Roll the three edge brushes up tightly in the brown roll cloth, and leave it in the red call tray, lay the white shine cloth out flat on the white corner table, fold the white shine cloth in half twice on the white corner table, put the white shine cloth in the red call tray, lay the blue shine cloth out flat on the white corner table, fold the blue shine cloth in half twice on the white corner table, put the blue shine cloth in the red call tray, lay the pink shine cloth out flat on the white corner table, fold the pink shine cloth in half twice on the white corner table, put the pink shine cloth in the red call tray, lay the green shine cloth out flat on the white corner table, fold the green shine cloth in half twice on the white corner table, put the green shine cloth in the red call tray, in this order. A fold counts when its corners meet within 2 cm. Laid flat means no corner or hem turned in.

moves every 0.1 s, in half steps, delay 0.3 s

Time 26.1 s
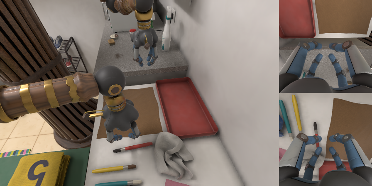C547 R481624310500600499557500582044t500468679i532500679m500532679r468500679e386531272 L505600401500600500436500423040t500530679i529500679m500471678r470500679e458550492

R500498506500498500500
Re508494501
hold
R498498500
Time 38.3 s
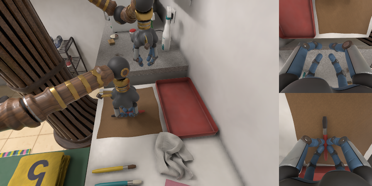C547 R481638342501600500563500578015t500483675i518501676m502517676r483499676e397557280 L505600401500600500436500423040t500530679i529500679m500471678r470500679e466567490

R498512504
R498508504
R500506502500500500500
hold
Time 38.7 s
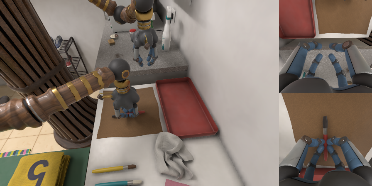C547 R481641343500600500564500577014t500483675i517502676m503517675r483497675e397559281 L505600401500600500436500423040t500530679i529500679m500471678r470500679e466567490

hold
hold
Rt500501499i494497496m497495497r505504497
Rt500495501i502497499m497502500r498504500
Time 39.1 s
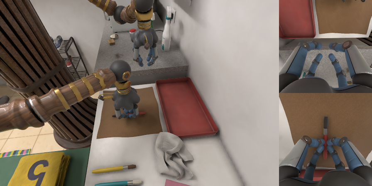C547 R481642343500600500564500577013t500483675i517503676m503516675r484496675e398559282 L505600401500600500436500423040t500530679i529500679m500471678r470500679e466567490

Rt500488503i511497502m497511503r489503503
Rt500487504i514497504m497514504r486503504
Rt500490503i513499504m499513504r487502504
Ri506500502m500507502r493501502
Rt500499500m500502500r498500500
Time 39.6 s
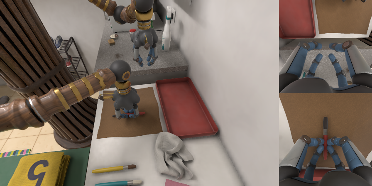C547 R481642343500600500564500577027t500475677i522501676m501522676r478499677e398559282 L505600401500600500436500423040t500530679i529500679m500471678r470500679e466567490

hold
hold
hold
hold
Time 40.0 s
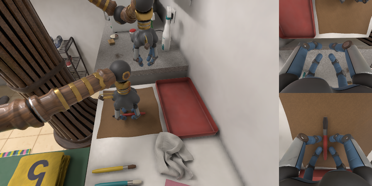C547 R481642343500600500564500577042t500469679i531500679m500531679r469500679e398559282 L505600401500600500436500423040t500530679i529500679m500471678r470500679e466567490

hold
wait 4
R498490500t500499500i501500500m500501500r499500500
R496480500
R498474500e510484495
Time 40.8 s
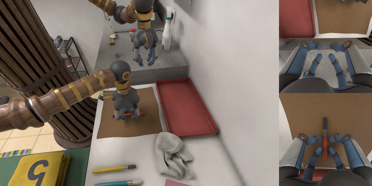C547 R481642343500600500564500577041t500469679i531500679m500530678r469500679e398559282 L505600401500600500436500423040t500530679i529500679m500471678r470500679e466567490

R498472498
R498472498
R498476496
R497482488
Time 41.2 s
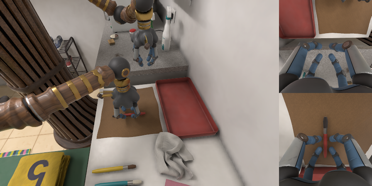C547 R481637343500600500564500577043t500468679i531500679m500531679r469500679e398556280 L505600401500600500436500423040t500530679i529500679m500471678r470500679e466567490

R494486478
R491488463
R488490447
R485490435
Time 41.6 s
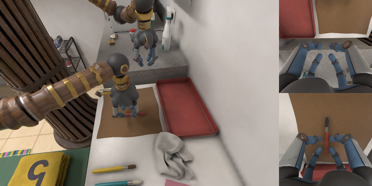C547 R481633340500600500564500577043t500468679i531500679m500531679r469500679e397555278 L505600401500600500436500423040t500530679i529500679m500471678r470500679e466567490

R484490425e469482468
R483490417500498502500e467478467
R483490411e463480469
R483492411e462482471
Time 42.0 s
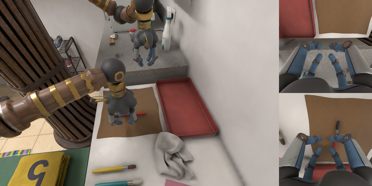C547 R478631326500600500564500577043t500468679i531500679m500531679r469500679e389552271 L505600401500600500436500423040t500530679i529500679m500471678r470500679e466567490

R483494415
R484494421
R486494427498498500500
R487496437
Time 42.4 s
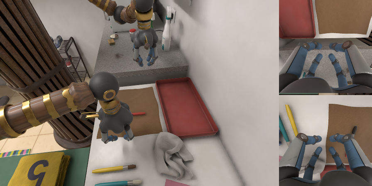C547 R475630306500600501563500578043t500468679i531500679m500531679r469500679e380548264 L505600401500600500436500423040t500530679i529500679m500471678r470500679e466567490

R490496449
R493500458e489488491
R493506464
R492514471
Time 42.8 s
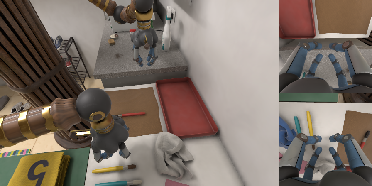C547 R472629292500600500562500578043t500468679i531500679m500531679r469500679e373546261 L505600400500600500436500423040t500530679i529500679m500471678r470500679e466567490

R494518474
R494520476
R494518480
R495516484
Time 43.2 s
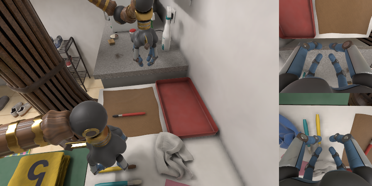C547 R471632284499600500562500578043t500468679i531500679m500531679r469500679e371546260 L505600400500600500436500423040t500530679i529500679m500471678r470500679e466567490

R495510490
R498504496
hold
hold
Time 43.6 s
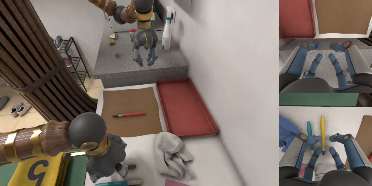C547 R470636280499600500562500578043t500468679i531500679m500531679r469500679e370547260 L505600400500600500436500423040t500530679i529500679m500471678r470500679e466567490

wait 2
R500502498
R502508496
R502512496500500498500
R502512498
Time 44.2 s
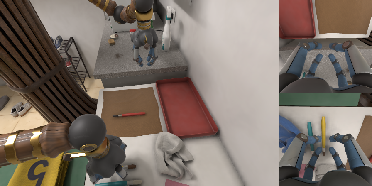C547 R471636280500600500562500578043t500468679i531500679m500531679r469500679e370547260 L505600400500600500436500423040t500530679i529500679m500471678r470500679e466567490

R500512498
R500510502
R498510502
R498508502
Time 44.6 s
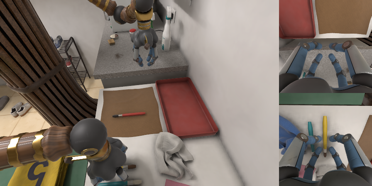C547 R471639279500600500562500578043t500468679i531500679m500531679r469500679e370549261 L505600400500600500436500423040t500530679i529500679m500471678r470500679e466567490

R498506502
R500504502
hold
R498498502
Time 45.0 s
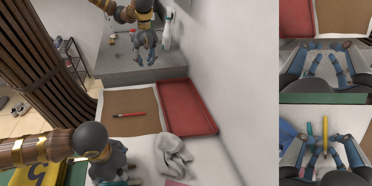C547 R471642279500600500562500578043t500468679i531500679m500531679r469500679e370550262 L505600400500600500436500423040t500530679i529500679m500471678r470500679e466567490

Rt500502500i497500500m500498500r502500500
Rt500508500i491500500m500492500r508500500
Rt500511500i487500500m500489500r512500500
Rt500512500i488500499m500488500r512500500
Rt500502499i495500498m500496498r504500498
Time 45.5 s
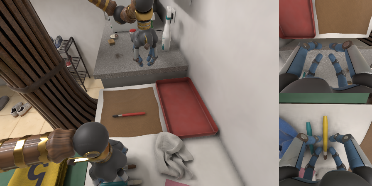C547 R471643279500600500562500578041t500470679i530500679m500530679r469500679e370550262 L505600400500600500436500423040t500530679i529500679m500471678r470500679e466567490

Rt500504497i491499495m500493496r507500496
Rt500507495i487498492m499489493r511501493
Rt500509495i488498493r511502494
Ri490497494
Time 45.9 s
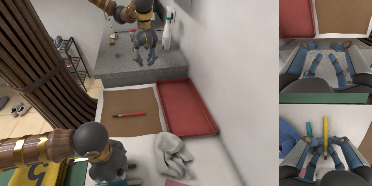C547 R471643279500600500562500578023t500478678i520501678m501521678r479499678e370550262 L505600400500600500436500423040t500530679i529500679m500471678r470500679e466567490

Ri493495496m497494496r506503496
Rt500505497m496494496
Ri492494496r506504496
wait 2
Ri493492496m495493497r507505497
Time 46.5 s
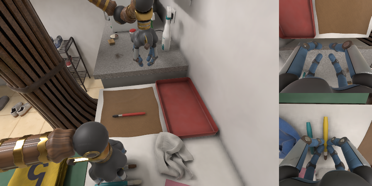C547 R471643279500600500562500578016t500482676i516503676m502517676r483498676e370550262 L505600400500600500436500423040t500530679i529500679m500471678r470500679e466567490

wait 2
R498492504
R498484506t500505497i493491496m494494496r507506496
R500476506e508486495
R501472508e509484493
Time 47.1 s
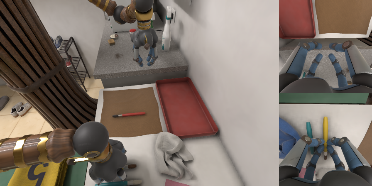C547 R471642279500600500562500578016t500482676i516502676m502517676r483498676e370550262 L505600400500600500436500423040t500530679i529500679m500471678r470500679e466567490

R501476510i491498495m498492496r508502496
R501480512
R501486518
R504492528
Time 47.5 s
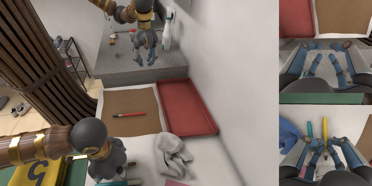C547 R471638280500600500562500578015t500482676i517502676m502517676r483498676e370547260 L505600400500600500436500423040t500530679i529500679m500471678r470500679e466567490

R507494544
R510492555500502500500t500504499
R513494567
R516496575e542506519
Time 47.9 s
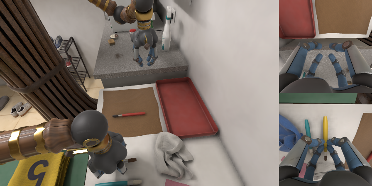C547 R472635284500600500562500578014t500483675i516503676m503516676r483497676e372548261 L505600400500600500436500423040t500530679i529500679m500471678r470500679e466567490

R517496581e546506520
R517494583500502500500r507503496e546510524
R517496583e546512528
R517496581e546510528
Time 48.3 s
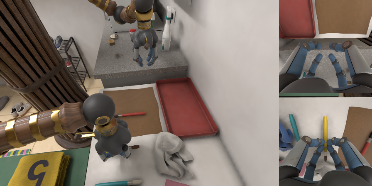C547 R476635299500600500563500578014t500483676i516503676m503516676r484497676e379549265 L505600400500600500436500423040t500530679i529500679m500471678r470500679e466567490

R514496575
R513496567
R510498555502502500500
R507498544
